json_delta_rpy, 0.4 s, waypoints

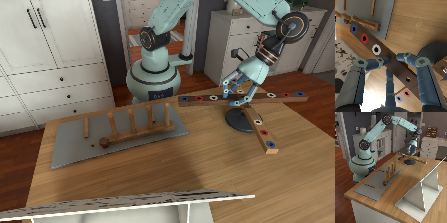R 470 115 160, -14 -49 -86, 22 83 -51, 25, tips 0 -14 141, 22 9 145, -22 8 145. Base. Camera 896 -249 515, -74 25 -63, 32 95 0

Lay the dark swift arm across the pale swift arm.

{"arm": {"position": {"x": 20.5, "y": 64.9, "z": -22.8}, "rotation": {"roll": 0.0, "pitch": -0.2, "yaw": -3.7}, "grip": 0.07, "thumb": {"thumb_x": 0.0, "thumb_y": 2.0, "thumb_z": -0.8}, "index": {"index_x": -21.9, "index_y": -5.1, "index_z": -10.0}, "middle": {"middle_x": 22.0, "middle_y": -5.0, "middle_z": -10.0}}}
